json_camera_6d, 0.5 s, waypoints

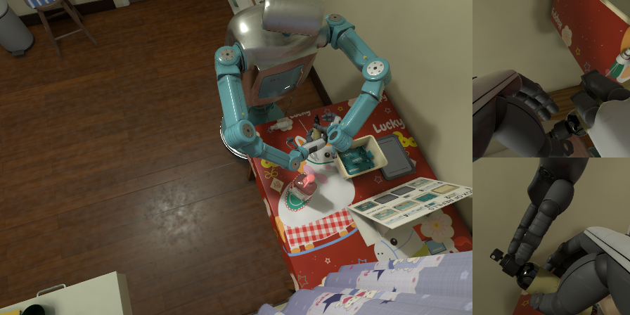R 369 -121 1360, 23 -69 69, 96 3 -29, 30, tips 16 24 124, 22 68 126, 4 69 125. L 372 -156 1321, -53 -24 82, -77 55 -33, 40, tips 15 -20 125, 21 -75 125, 4 -75 126. Base. Camera 2061, 3 -38 -93
{"right": {"position": [0.369, -0.121, 1.360], "rotation": [-0.179, -0.723, -0.667, 0.957, 0.031, -0.289], "gripper": 0.030, "thumb": [0.016, 0.024, 0.124], "index": [0.022, 0.068, 0.126], "middle": [0.004, 0.069, 0.125]}, "left": {"position": [0.372, -0.156, 1.321], "rotation": [0.370, 0.801, 0.470, -0.766, 0.550, -0.333], "gripper": 0.040, "thumb": [0.015, -0.020, 0.125], "index": [0.021, -0.075, 0.125], "middle": [0.004, -0.075, 0.126]}, "base": [0.000, 0.000, 0.000]}

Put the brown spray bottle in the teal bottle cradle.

{"right": {"position": [0.369, -0.121, 1.360], "rotation": [-0.179, -0.723, -0.667, 0.957, 0.030, -0.289], "gripper": 0.014, "thumb": [0.017, 0.046, 0.118], "index": [0.021, 0.051, 0.121], "middle": [0.004, 0.064, 0.123]}, "left": {"position": [0.371, -0.159, 1.326], "rotation": [0.409, 0.793, 0.451, -0.618, 0.605, -0.503], "gripper": 0.040, "thumb": [0.014, -0.019, 0.124], "index": [0.021, -0.075, 0.125], "middle": [0.004, -0.075, 0.125]}, "base": [0.000, 0.000, 0.000]}
